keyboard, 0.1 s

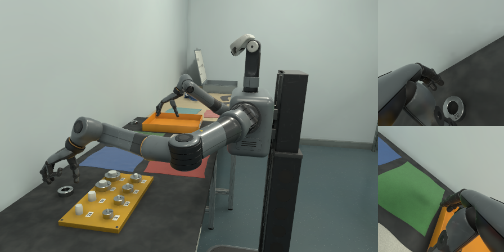R -119 397 1598, 0 100 0, -98 0 18, 96, tips 17 -13 122, 29 106 123, 6 107 125, -18 107 121. L -438 464 896, -1 100 0, 100 1 1, 72, tips 17 -2 124, 28 -91 125, 6 -91 125, -13 -40 67. Base. Camera 523, 0 28 96, 100 -2 0

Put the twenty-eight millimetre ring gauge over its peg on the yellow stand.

L> f8 x4
